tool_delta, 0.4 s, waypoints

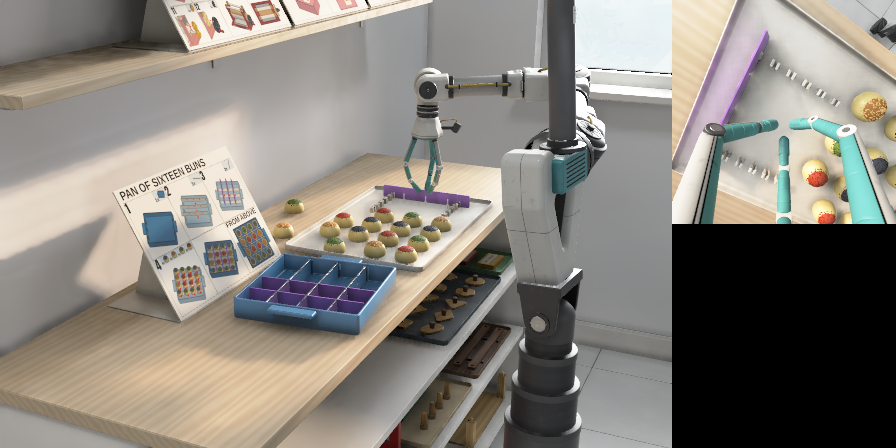R 242 748 2467, -1 100 -1, -43 -2 -90, 18, tips 0 -16 199, 13 7 200, -14 8 200. Base. Camera 821, 0 33 95, 100 0 0

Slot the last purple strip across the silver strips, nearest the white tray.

R497419499502500502501i499500500m499500501 B500500500
